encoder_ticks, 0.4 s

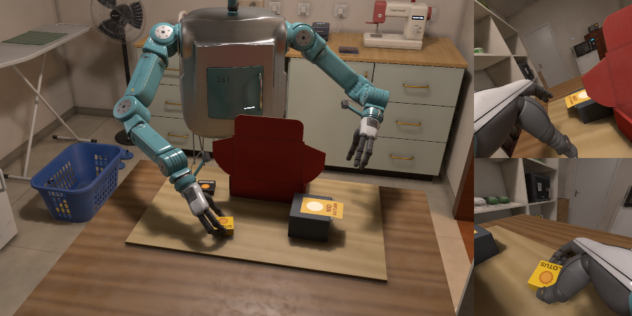R joints 53 26 -60 67 58 -31 48, 625 -89 42, 4 64 -77, 100 -7 0, 54, tips 15 11 124, 21 79 125, 4 80 125. L joints 15 49 -3 108 64 -50 11, 524 312 165, 27 -40 -88, -94 11 -34, 96, tips 15 12 123, 21 -105 124, 4 -106 125. Torso joints 370. Base. Camera 1666 -152 834, -87 9 -49, 10 99 0
2649,2343,1369,2812,2706,1696,2591,54,15,11,124,21,79,125,4,80,125,2218,2607,2015,3276,2778,1476,2175,96,15,12,123,21,-105,124,4,-106,125,370,0,0,2048

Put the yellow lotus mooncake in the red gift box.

2561,2498,1409,3106,2572,1621,2794,39,15,22,123,21,72,124,4,75,124,2218,2607,2015,3275,2779,1477,2174,96,16,12,123,21,-105,124,4,-106,125,370,0,0,2048
